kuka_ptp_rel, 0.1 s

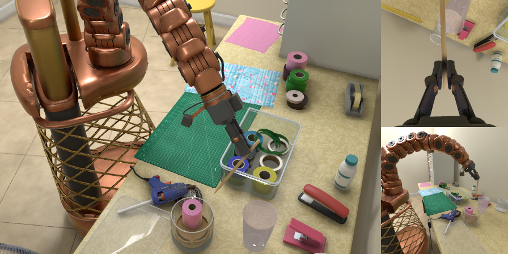R joints 116 12 -25 13 -118 -15 108, 215 -738 1054, 29 -60 -75, 52 75 -40, 8. Torso joints 562. Camera -154 -1321 1770, 27 67 -69, 93 -37 0

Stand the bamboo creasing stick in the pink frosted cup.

PTP_REL {A1 -1.50, A2 1.51, A3 1.36, A4 -1.36, A5 -7.91, A6 -0.01, A7 10.85}
GRIP(0.4)
